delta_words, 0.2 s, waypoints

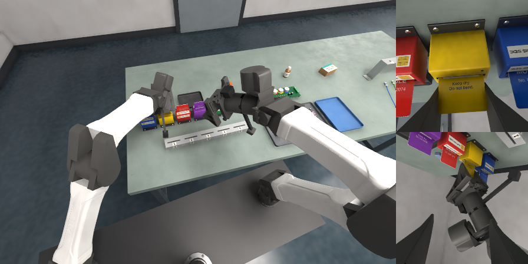R 45 462 386, -73 45 52, -54 8 -84, 70. L -156 616 508, -15 73 67, -97 1 -24, 53. Camera 1493, 0 84 54, 100 0 0

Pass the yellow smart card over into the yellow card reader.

R right 0 tipaway 0 L right 0 tipaway 0 open 17
